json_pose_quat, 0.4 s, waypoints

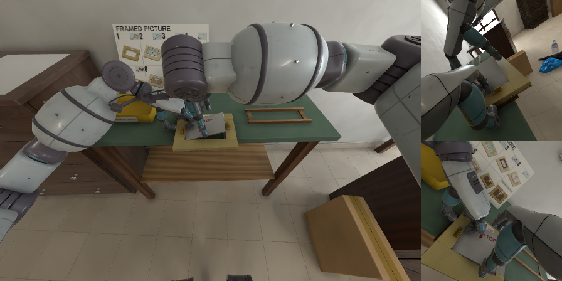R 639 0 76, 0 -22 -98, 100 -2 1, 110, tips 21 -7 154, 30 123 155, 6 123 154. L 662 91 13, 0 -19 -98, 2 98 -19, 20, tips 23 -30 134, 26 -85 136, 9 -56 80. Base. Camera 257 -4 414, 64 -3 -77, -5 -100 0
{"right": {"position": [0.639, 0.000, 0.076], "rotation": [0.078, 0.711, 0.694, -0.075], "gripper": 0.110, "thumb": [0.021, -0.007, 0.154], "index": [0.030, 0.123, 0.155], "middle": [0.006, 0.123, 0.154]}, "left": {"position": [0.662, 0.091, 0.013], "rotation": [0.003, 0.012, 0.995, -0.094], "gripper": 0.020, "thumb": [0.023, -0.030, 0.134], "index": [0.026, -0.085, 0.136], "middle": [0.009, -0.056, 0.080]}, "base": [0.000, 0.000, 0.000]}

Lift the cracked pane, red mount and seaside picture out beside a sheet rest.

{"right": {"position": [0.639, -0.001, 0.054], "rotation": [0.096, 0.710, 0.692, -0.089]}, "left": {"position": [0.662, 0.090, 0.009], "rotation": [0.003, 0.012, 0.996, -0.090], "gripper": 0.022, "thumb": [0.024, -0.030, 0.134], "index": [0.025, -0.089, 0.139]}}
